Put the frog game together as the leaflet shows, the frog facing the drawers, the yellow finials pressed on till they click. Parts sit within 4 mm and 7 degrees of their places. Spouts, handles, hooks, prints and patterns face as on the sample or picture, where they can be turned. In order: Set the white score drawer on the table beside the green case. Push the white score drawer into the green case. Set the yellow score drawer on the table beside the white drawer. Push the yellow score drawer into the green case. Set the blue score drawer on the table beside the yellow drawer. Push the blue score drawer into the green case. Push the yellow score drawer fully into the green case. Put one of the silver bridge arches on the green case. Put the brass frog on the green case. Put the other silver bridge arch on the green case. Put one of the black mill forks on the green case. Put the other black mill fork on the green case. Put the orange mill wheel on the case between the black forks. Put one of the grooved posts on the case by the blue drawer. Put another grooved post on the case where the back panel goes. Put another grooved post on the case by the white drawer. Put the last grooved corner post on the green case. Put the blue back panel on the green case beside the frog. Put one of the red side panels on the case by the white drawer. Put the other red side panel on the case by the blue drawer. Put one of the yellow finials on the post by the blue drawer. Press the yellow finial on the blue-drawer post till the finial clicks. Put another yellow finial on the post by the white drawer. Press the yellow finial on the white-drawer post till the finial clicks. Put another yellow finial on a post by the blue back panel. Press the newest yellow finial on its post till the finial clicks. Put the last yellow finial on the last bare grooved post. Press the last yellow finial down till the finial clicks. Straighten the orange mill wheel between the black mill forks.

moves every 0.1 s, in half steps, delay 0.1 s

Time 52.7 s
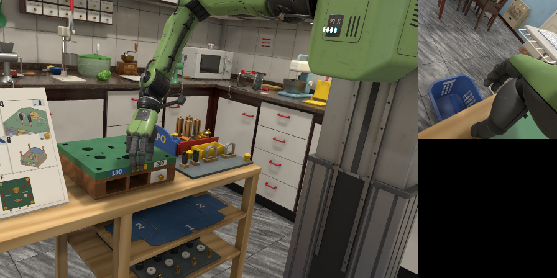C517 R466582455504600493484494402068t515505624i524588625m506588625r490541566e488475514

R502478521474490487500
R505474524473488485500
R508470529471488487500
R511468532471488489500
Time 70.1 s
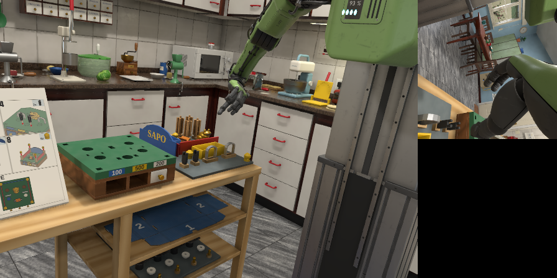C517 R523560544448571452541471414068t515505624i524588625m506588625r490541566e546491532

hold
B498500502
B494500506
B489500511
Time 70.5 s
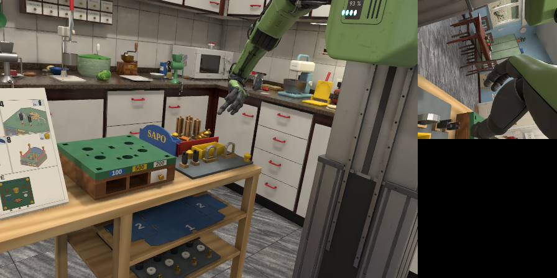C517 R523560544449571452541471414068t515505624i524588625m506588625r490541566e546491532

B485500516
B481500521
R500498500 B476499526
R499498499 B471499530
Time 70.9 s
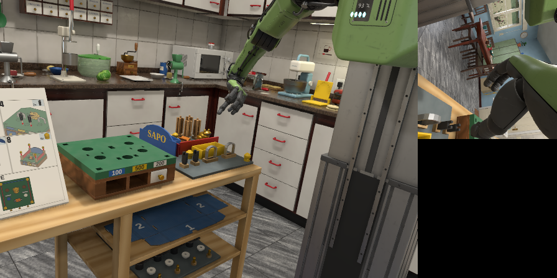C517 R523560545451571449545471416068t515505624i524588625m506588625r490541566e546491534

B468499533
B464499536
B460498541
B455498545
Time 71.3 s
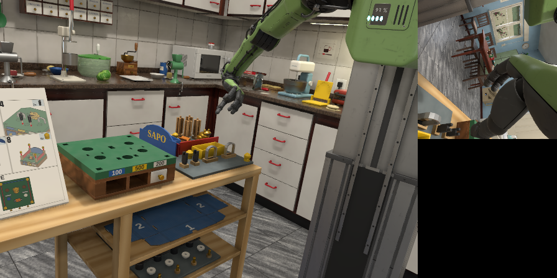C517 R522560546457571444554471421068t515505624i524588625m506588625r490541566e546491538

B452498548
B449498550
R500500500 B446497555
B442497558
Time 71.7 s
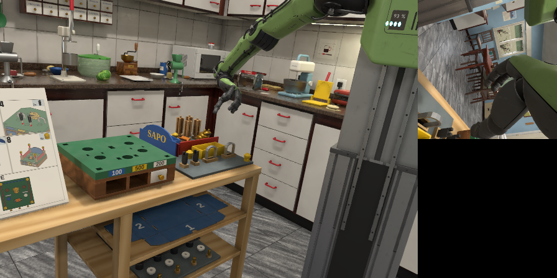C517 R521560549466571438565471430068t515505624i524588625m506588625r490541566e546491544

B439496560
B437496563
B435496565
B433496566
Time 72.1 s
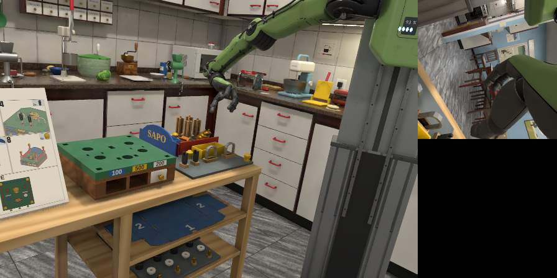C517 R518560552478571433577471444068t515505624i524588625m506588625r490541566e545491551

B430495569
B429495572
B427495572
B427495572
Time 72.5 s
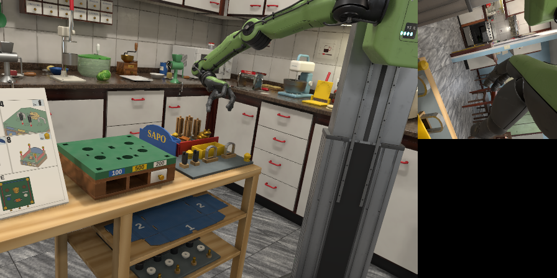C517 R516560554493571430588471462068t515505624i524588625m506588625r490541566e542491560

B426494574
B425494575
B424494574
B424494573
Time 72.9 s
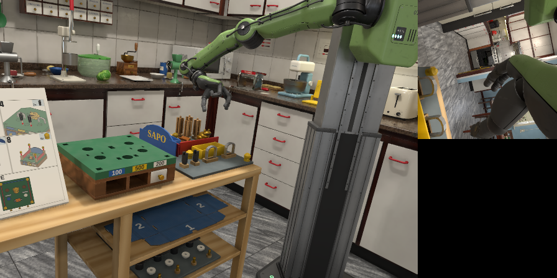C517 R512560557509571430594471482068t515505624i524588625m506588625r490541566e536491568

B425494574
B426494573
B426494573
B427494571
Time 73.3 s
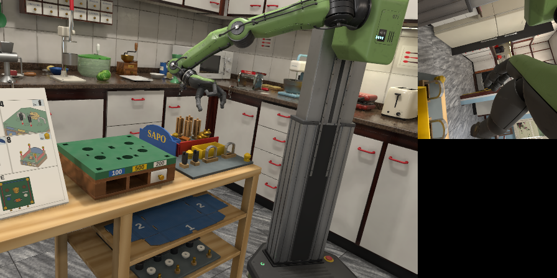C517 R508560558525571434595471505068t515505624i524588625m506588625r490541566e529491574

B429495570
B431495568
R501500498 B432495567
B434495564
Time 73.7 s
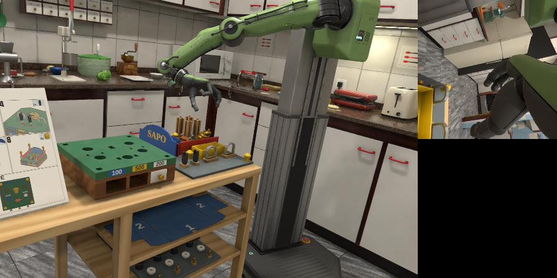C517 R504560559539571441592471525068t515505624i524588625m506588625r490541566e521491579

B436496561
B439496558
B442496555
B445497552
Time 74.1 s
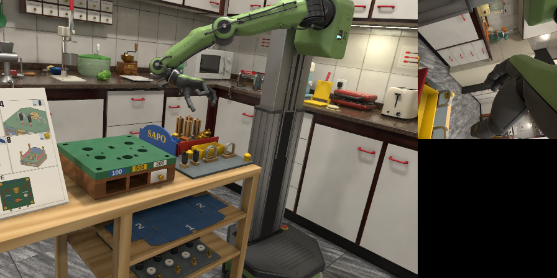C517 R501560558550571450585471543068t515505624i524588625m506588625r490541566e513491582

R501500499 B448497548
B451497545
B455498542
B459498536
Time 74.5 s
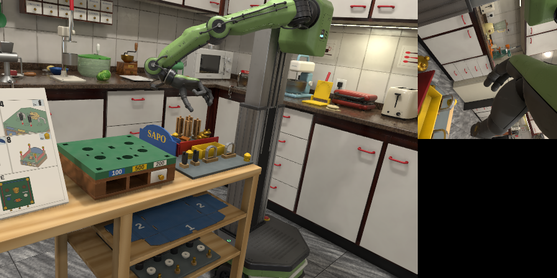C517 R498560557557571458578471556068t515505624i524588625m506588625r490541566e506491582

B463498533
B467499529
B470499524
B474499520
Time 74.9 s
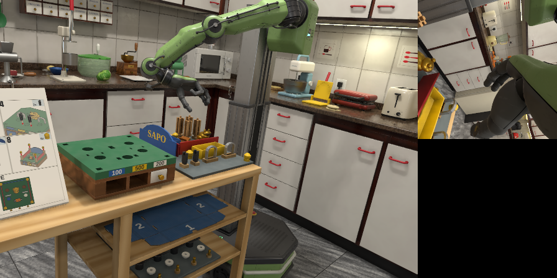C517 R496560556561571465571471564068t515505624i524588625m506588625r490541566e501491582

B479500516
R499498503 B484500511
B488500510
B493500508
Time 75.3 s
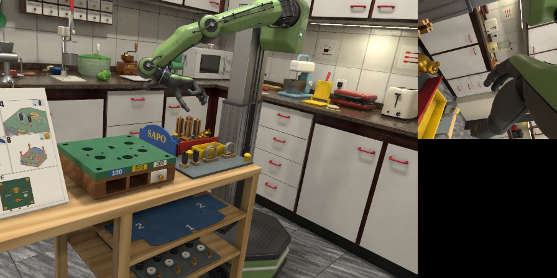C517 R494560557563571468567471568068t515505624i524588625m506588625r490541566e498491583

R502500499
B500500495
B500500481
B500500464
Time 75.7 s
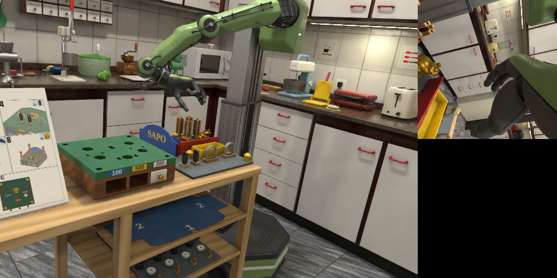C517 R492560558563571467568471567068t515505624i524588625m506588625r490541566e496491584

R497500504 B500500450
R496500505 B500500439
B500500432
B500500430
